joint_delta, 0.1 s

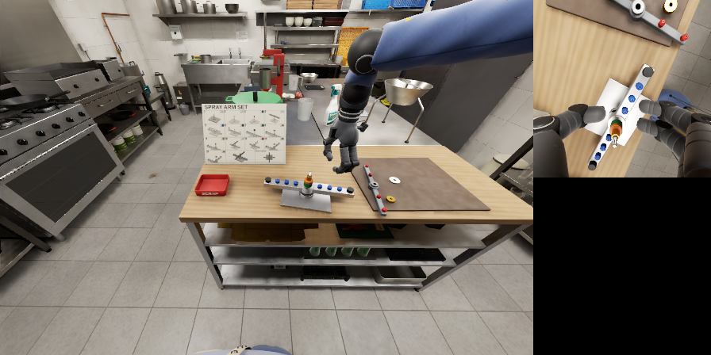R joints 127 35 -120 113 -72 25 -37, 705 -182 1010, 0 0 -100, -94 -35 0, 46, tips 0 -35 159, 15 33 160, -15 33 160. Torso joints 585. Base. Camera 140 5 1410, 75 9 -65, 12 -99 0

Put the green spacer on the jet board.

R489477522505500500618499t500500500i500501500m500500500 B500500500
